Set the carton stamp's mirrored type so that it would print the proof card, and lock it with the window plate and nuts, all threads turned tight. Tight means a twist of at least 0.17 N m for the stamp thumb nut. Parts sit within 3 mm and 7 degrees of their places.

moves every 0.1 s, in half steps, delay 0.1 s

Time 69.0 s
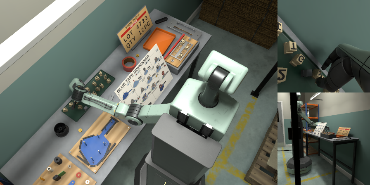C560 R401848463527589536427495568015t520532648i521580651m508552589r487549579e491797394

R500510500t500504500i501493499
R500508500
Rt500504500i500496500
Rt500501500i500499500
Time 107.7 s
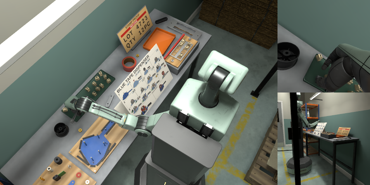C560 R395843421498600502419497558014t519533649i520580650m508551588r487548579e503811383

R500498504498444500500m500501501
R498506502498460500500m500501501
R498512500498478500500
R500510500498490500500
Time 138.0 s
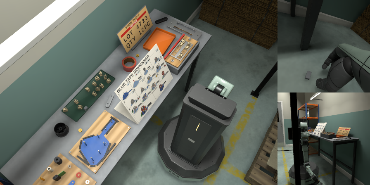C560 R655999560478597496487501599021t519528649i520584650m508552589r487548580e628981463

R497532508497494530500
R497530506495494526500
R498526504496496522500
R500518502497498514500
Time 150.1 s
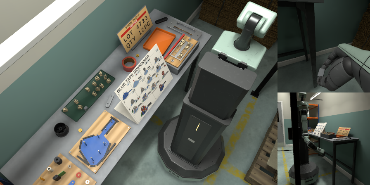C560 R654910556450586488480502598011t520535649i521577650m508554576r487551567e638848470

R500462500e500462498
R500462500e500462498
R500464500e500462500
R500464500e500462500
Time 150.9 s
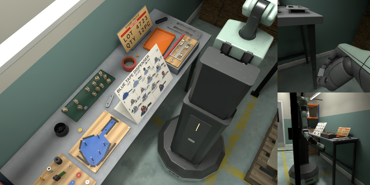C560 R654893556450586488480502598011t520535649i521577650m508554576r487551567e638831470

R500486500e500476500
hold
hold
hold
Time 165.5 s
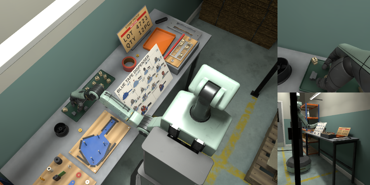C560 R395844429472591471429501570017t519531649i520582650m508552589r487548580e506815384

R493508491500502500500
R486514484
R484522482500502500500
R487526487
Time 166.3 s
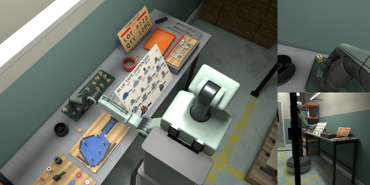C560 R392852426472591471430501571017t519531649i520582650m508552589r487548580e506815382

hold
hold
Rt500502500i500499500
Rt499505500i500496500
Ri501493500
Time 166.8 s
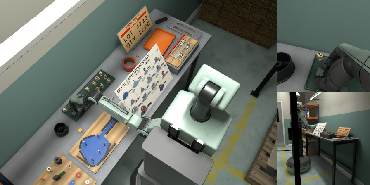C560 R392854426472591471430501571016t520532649i520581650m508552589r487548580e506816381

Rt499505500i500496500
Rt499505500i500496500
Rt500505500i500496500
Rt500503499i500497499r500500499
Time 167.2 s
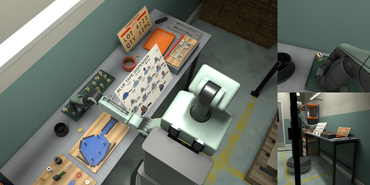C560 R392853426472591471430501571008t520537649i521576650m508552589r487548580e506816381

Rt500507498i501493498m500500497r500500497
Rt501510497i502490497m500500496r500500496
Rt500506498i501495499m500500496r500500496
Rt500504499i500497499m500500496r500500496
Rm500500496r500500497
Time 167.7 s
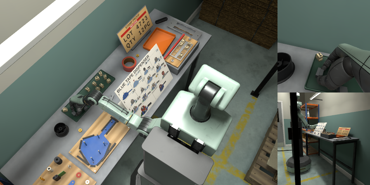C560 R392854426472591471430501571007t520538649i521574650m508553586r487548577e506816381

Rm500500496r500501497
Rm500500496r500501497
hold
R500498500
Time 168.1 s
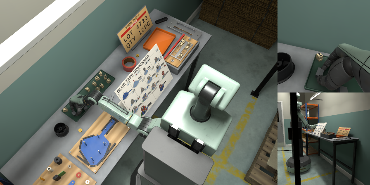C560 R392854426472591471430501571007t520537649i521575650m508553580r487549572e506816381

R498486498502500496500
R496474498509498493500t500505499i501495499r500501499
R494478495522496484500t500506499i501494499m500501499
R495490493533494473500t500505499i500495499
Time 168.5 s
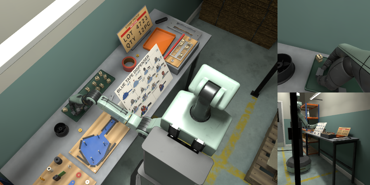C560 R392852426473592473429501571007t520537649i521575650m508553579r487550571e505815381

R491494489542490466500t501506498i501494498
R489498487546488463500t501507498i501493498m500500499r500501499
R489500487550488461500t501508498i501492498
R489500487552488463500t501510498i501491498m500500498r500501498
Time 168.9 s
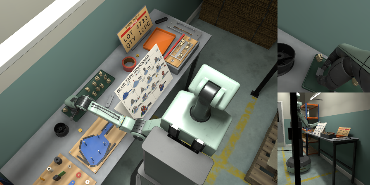C560 R391850425498600502424497565007t520538648i521574650m508554578r487551570e497811377

R491502487554486465500t501511497i502490497
R493506487554486465500t501512497i502488497
R493506487552486467500
R493506487549486471500
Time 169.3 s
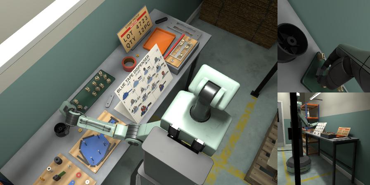C560 R390850424521589541417494556007t520538649i521574650m508554576r487552568e489807368

R495506489540488478500
R497502494530490485500
R500502498515494492500t501508498i501492498
Rt501504499i500496499
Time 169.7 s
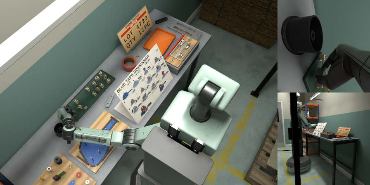C560 R389850423530567568411493546007t520538649i521574650m508554576r487552568e486805362

R500500500i500495498m500500501r500499501
Rm500500502
Rr500499502
hold
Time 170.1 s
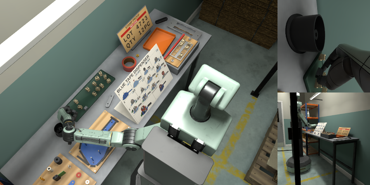C560 R389850424530566569411493545008t520537649i521575650m508553577r487551568e486805362

hold
R500506500
R500510500
R502510498
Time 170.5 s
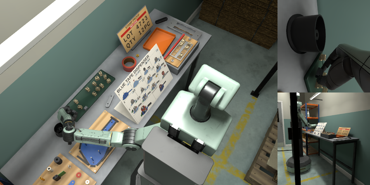C560 R389851424530566569411493545008t520538649i521575650m508553578r487550570e486805362

R502506498
hold
R500502500
hold
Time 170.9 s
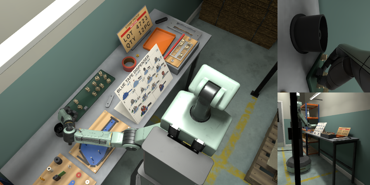C560 R390852423530566569411493545007t520538649i521575650m508553578r487550570e486805362

hold
Rt501504499i501496499
Rt500501500i500499500
Rt500499500i500501500
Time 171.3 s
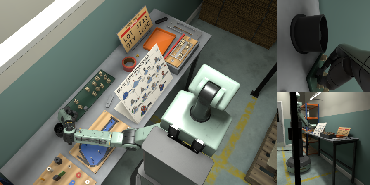C560 R389852423530566569411493545008t520538649i521575650m508554578r487550570e486805362

hold
Rt501499500
Rt501499500i500501500
Rt500496500i499503500
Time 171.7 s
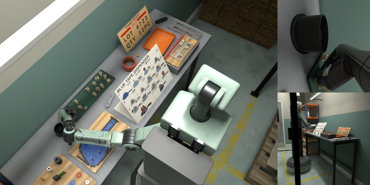C560 R389852423530566569411493545010t520536649i521576650m508554578r487550570e486805362

Rt500495500i499504500
Rm500500502r500499503
Rt500498500m500501505r500499506
R500498500m500499508r500499507
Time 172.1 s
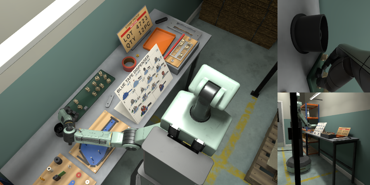C560 R390852423530566569411493545016t520532649i520581650m508554579r487550572e486805362

R500492500m500500505r500499506
R500484500
R500478500m499500503
R502474500t500501500i500499500m499499504r500500501
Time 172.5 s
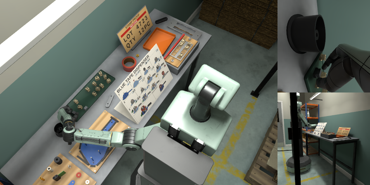C560 R389850423530566569411493545017t520531649i520581650m508553585r487548579e486805362

R504478504487502507500m500500502
R505486511470502515500m500500502
R508488517458502522500
R512488521447500527500
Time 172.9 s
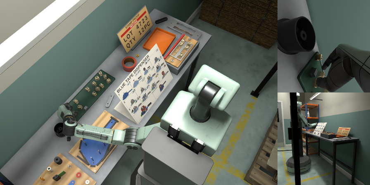C560 R390846424525577558412494547015t520532649i520580650m508553589r487548579e488807364

R512486521443500528500
R512488521443500528500
R510490519447500527500
R508492517456500522500
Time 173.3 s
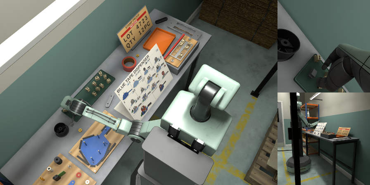C560 R392845427507598521413496549015t520532649i520580650m508552590r487548579e494810374

R507494513468498515500
R503496506483498506500
hold
R500500500
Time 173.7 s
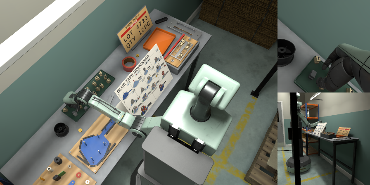C560 R392843428498600502413498548015t520532649i520580650m508552590r487548579e497810381

hold
hold
R497504494500506502500
R492510485500512502500
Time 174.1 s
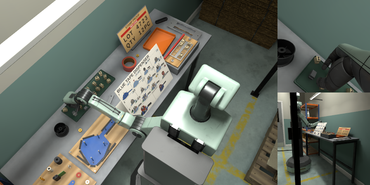C560 R392844428498600501413498549015t520532649i520580650m508552590r487548579e497810381

R492518483500512500500
R493524487500510500500
R497526494500506500500
R498522496t500501500i500498500
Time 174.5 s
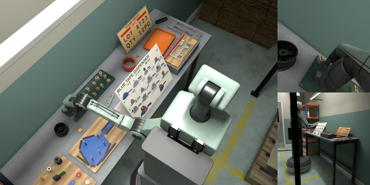C560 R390847425498600501417497556015t520532649i520580650m508552590r487548579e496810379

R500518498t500505500i501495500
R500514498
R500508500t500504500i501495500
Rt500504500i500496500
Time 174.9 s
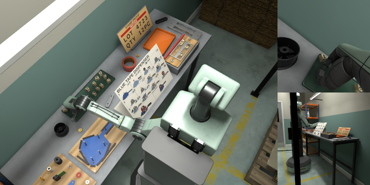C560 R390852425498600501418498557009t520536649i521576650m508552590r487548579e497811378

Rt500503499i500496499m500500499
Rt501508497i501492497m500500496r500500497
R500496498t501512496i502488496r500500496
R500474498i502490497m500500496
R502448502i501489497m500500496r500500497
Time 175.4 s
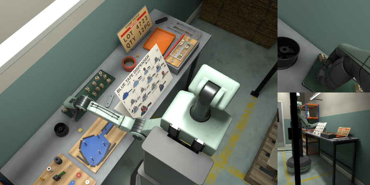C560 R390851425498600501418497557007t520538648i521574650m508553586r487549577e497811378

R511416511500502500500m500500496r500500497
R522396522m500500496r500500497
R538394540m500500496r500501497
R557404556
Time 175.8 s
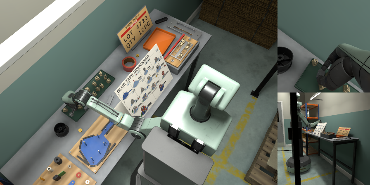C560 R392835427497600501418497557007t520538648i521574650m508553581r487549573e495809380

R567418569m500500497r500501497
R574430578
R580442581500502498500m500501497r500501497
R584450583
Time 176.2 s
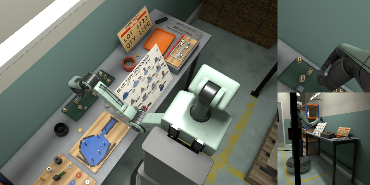C560 R406816442497600501418497557007t520538648i521574650m508553578r487550569e497807389

R587456588
R587460589498502500500
R587466589
R589470588500502498500
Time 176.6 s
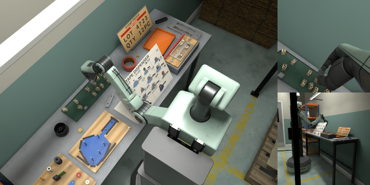C560 R425806460497600501419497558007t520538648i521574650m508554576r487551568e503804401

R592472586500502498500
R592472584
R594474582500502498500
R596474578
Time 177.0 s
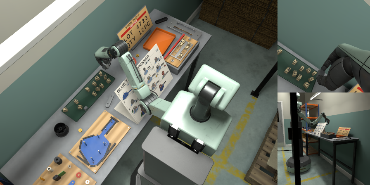C560 R445800480497600501419497559007t520538648i521574650m508554576r487551568e511801413

R601474573500502500500
R603474569500502500500
R606474565500502500500
R606472563500502500500
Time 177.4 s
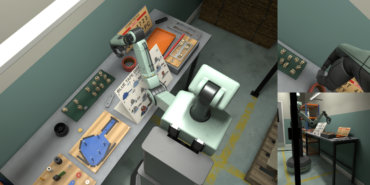C560 R467794497498600501420497560007t520538648i521574650m508554576r487551568e522796425

R608474562
R610472560500502498500
R611474556
R611474552500502500500
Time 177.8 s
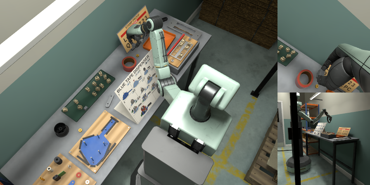C560 R491788511498600501421498561007t520538648i521574650m508554576r487551568e535790434

R613472550
R615472550502502500500
R616474548
R616478546500502498500
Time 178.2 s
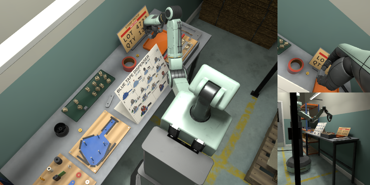C560 R513783521497600501421497562007t520538648i521574650m508554576r487551568e549781442

R616488544
R616502544502502500500
R610528542502504500500
R603554539
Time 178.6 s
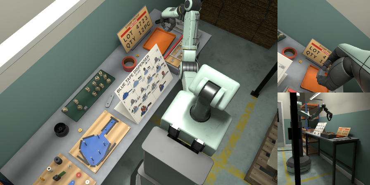C560 R542780533498600501422497562007t520538648i521574650m508554576r487551568e563772447

R583582533
R566600527
R545616517
R529622511
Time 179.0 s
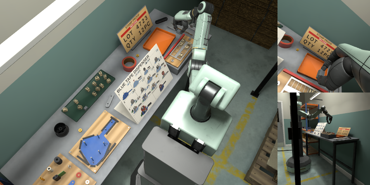C560 R561797541497600501423497563007t520538648i521574650m508554576r487551568e573770446

R516622506
R506610503
R500588500
R498560500
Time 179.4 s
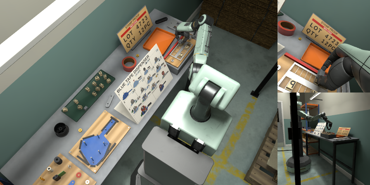C560 R566822542497600501423497563007t520538648i521574650m508554576r487551568e575775443

R498530500
R498510500
hold
hold
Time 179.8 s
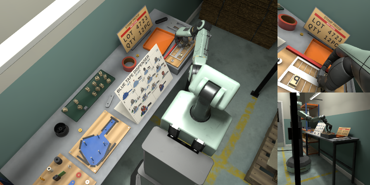C560 R566831542498600502423497564007t520538648i521574650m508554576r487551568e575776442

hold
R498500500
R496500500498500500500
hold
R498502500
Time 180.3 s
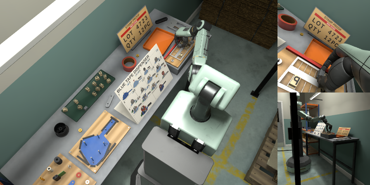C560 R565831542498600501423498564007t520538648i521574650m508554576r487551568e575776443

R500504500
R500506498
R500508500
R500508500
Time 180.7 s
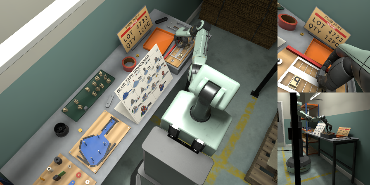C560 R565832542498600501423498564007t520538648i521574650m508554576r487551568e574776443

R500506500
R500506500
hold
hold
